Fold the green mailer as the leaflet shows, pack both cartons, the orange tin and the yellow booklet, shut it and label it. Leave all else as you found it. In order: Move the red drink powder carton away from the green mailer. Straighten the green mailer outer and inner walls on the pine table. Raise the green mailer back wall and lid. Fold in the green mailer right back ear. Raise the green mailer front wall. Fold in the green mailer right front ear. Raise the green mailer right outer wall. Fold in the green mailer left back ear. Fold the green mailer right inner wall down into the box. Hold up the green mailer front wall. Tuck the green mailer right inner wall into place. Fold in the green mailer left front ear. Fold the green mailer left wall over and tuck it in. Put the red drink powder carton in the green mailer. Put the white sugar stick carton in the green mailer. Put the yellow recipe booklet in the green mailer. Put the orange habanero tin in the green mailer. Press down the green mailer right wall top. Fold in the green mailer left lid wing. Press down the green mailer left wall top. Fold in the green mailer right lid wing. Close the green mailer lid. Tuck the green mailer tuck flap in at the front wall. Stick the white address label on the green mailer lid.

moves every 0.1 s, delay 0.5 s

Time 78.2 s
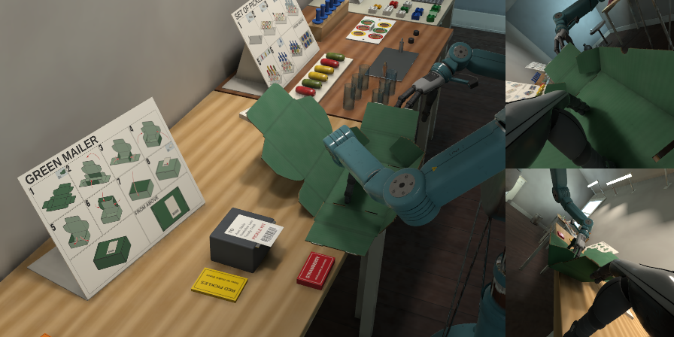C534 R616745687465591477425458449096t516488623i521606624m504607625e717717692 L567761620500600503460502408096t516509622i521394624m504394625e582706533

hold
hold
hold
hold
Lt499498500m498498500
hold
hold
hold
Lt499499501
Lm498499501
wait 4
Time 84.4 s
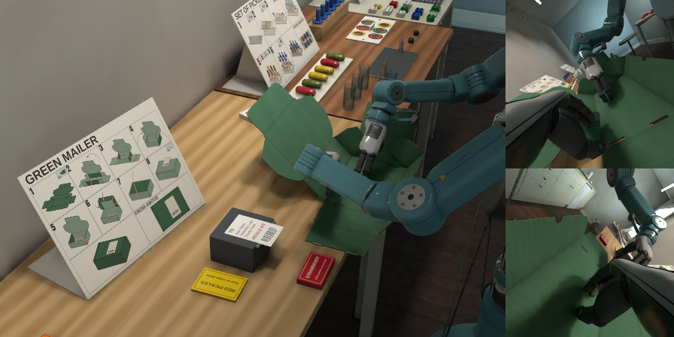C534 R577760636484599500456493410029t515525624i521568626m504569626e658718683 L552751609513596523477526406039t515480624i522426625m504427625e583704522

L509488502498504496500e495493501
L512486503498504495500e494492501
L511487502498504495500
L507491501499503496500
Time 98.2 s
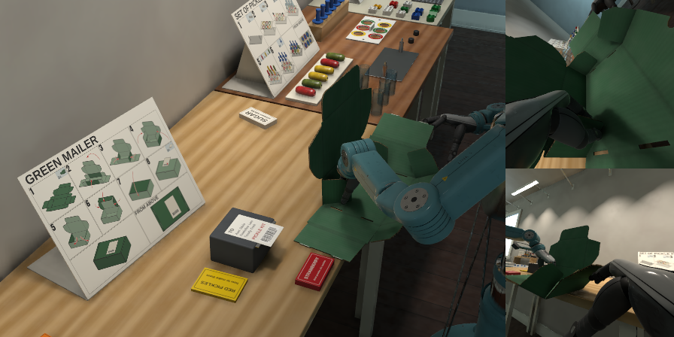C534 R628755660438554443424441527096t515488623i521601626m504607625e735722651 L559759608482598502490500401000t518462624i520450623m506452623e584702515

R490493480i501507498e499501495
R490495480501500502500i501507498e499501501
R491497480501500502500e498502500
R491497482e497502499
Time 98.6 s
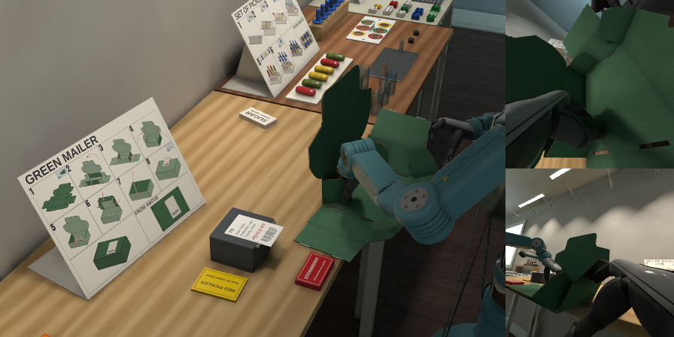C534 R623751651435549443428435526096t515488623i521601626m504607625e733723649 L559759607482598502490500401000t518462624i520450623m506452623e584702515

R494498489500500501500e498501500
R498499496
Ri501501500 Lt505474489i499519490m499507496
hold
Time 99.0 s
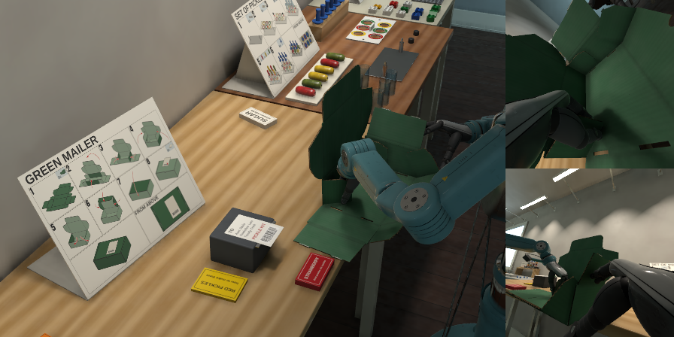C534 R619748642433548443430433526096t515488623i521607624m504607625e733723647 L559759608482598502490500401000t518462624i520450623m506452623e584702515

hold
Lt504473488i499519489m501507495
Ri500499500
L500503500
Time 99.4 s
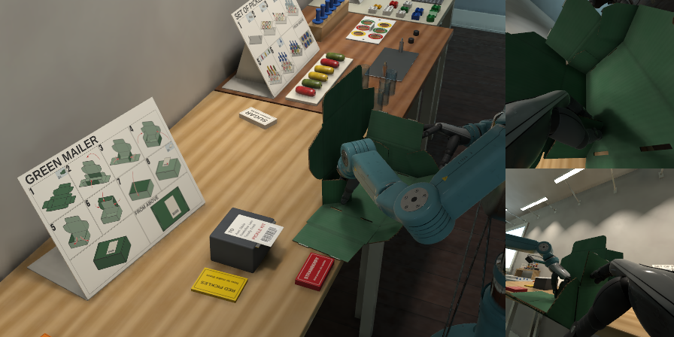C534 R617748638432547443431432526096t515488623i521607624m504607625e732723647 L559759607482598502490500401000t518462625i520450623m506452623e584702515

L500504500
R499501496501503501500i500499501e501499492 L500506500
R497502491501508502500e502498480 L500506499t505473488i500518490m500506497
R496502487500511502500e501497472 L500506499
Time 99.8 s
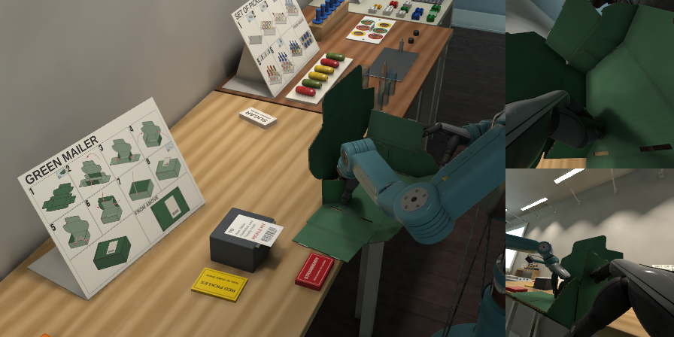C534 R617748638432547443431432526096t515488623i522608623m504607625e732723647 L559759607482598502490500401000t518463625i520451623m504453623e584702515

R496502487500511502500e500495468
R496501486500511502500i502500500e497494463
R495501486501511501500e495492462
R493499488502507500500e496495477
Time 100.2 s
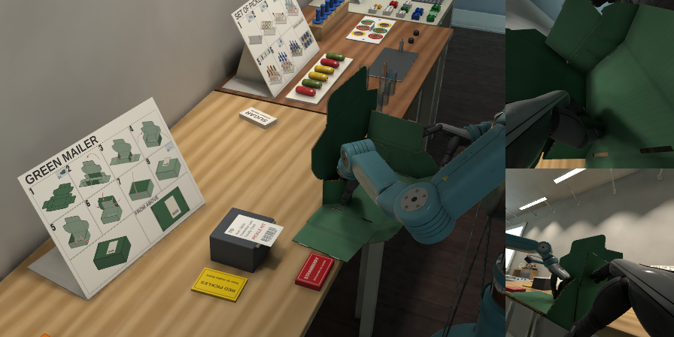C534 R617748637430547446433431528096t515488623i520606624m504607625e732723646 L559760608482598502490500401000t518463625i520451623m505453622e584702515

R491495490504503498500e499499497
R488491492505497494500i502499500
R485487495506493491500
R484487497507493489500
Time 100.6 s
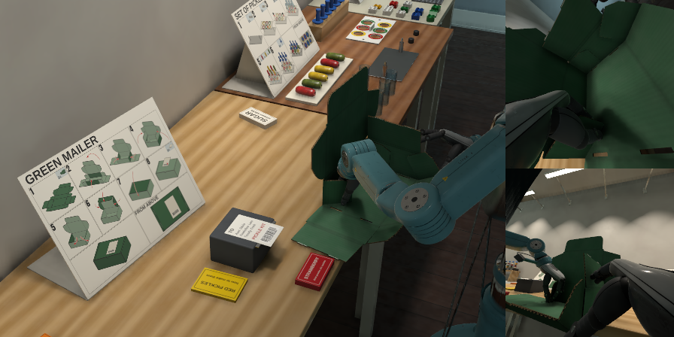C534 R615748632420544459441429539096t515488623i520606624m504607625e732721632 L559760608481598502490500401000t518463625i520451623m505453622e584703515

R485489498508496488500t501502501 L500506500
R488494499508498486500i501497501
R490498500509499485500t502503501i500496501
R493501499507498489500i499494502
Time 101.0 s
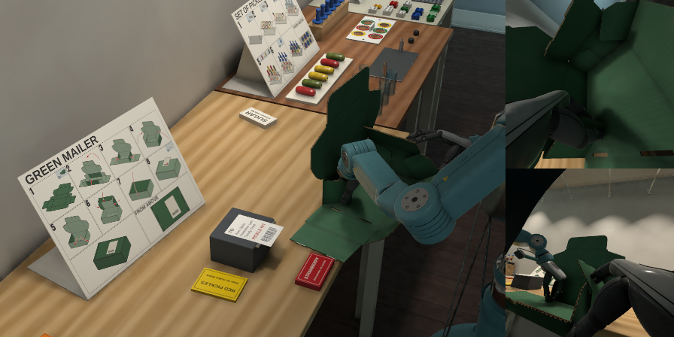C534 R611746629422550463438431536096t514486622i521606624m504607625e731721630 L559760607481598502490500401000t518463625i520451623m505453622e584702516

Rt503503501i499494502
R498500500500499498500i499493502
Ri499495501
Rt502503501
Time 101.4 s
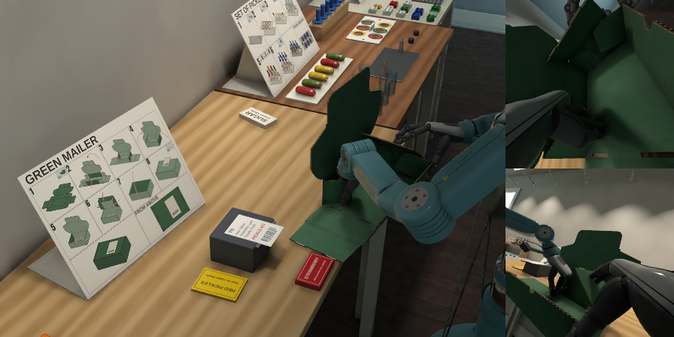C534 R606742628435567466424440525096t514486622i523604624m504607625e722725671 L559760608481598502490500401000t518463625i520451623m505453622e584702515

hold
Lt506473488m500506496
hold
Ri499496501
